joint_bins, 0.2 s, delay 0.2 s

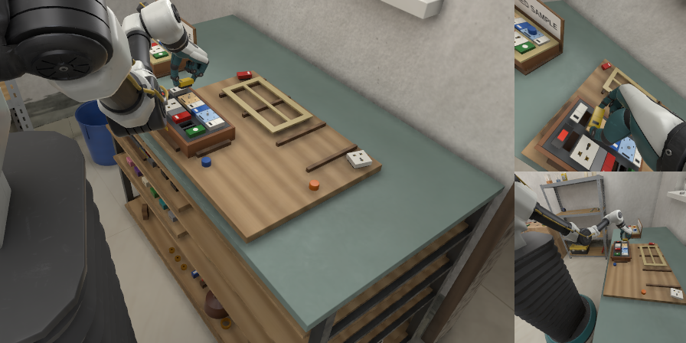R joints 35 11 62 -13 -75 63, 590 -383 124, 7 18 -98, 45 -88 -13, 25, tips 15 19 124, 15 73 125, 6 45 63, -10 43 56, -22 42 51. Torso joints 438. Base. Camera -459 -249 743, 70 -24 -67, -28 -96 4

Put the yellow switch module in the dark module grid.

131 127 120 125 131 136 26 128 128 128 128 128 128 128 128 128 128 128 128 128 128 128 128 128 128 128
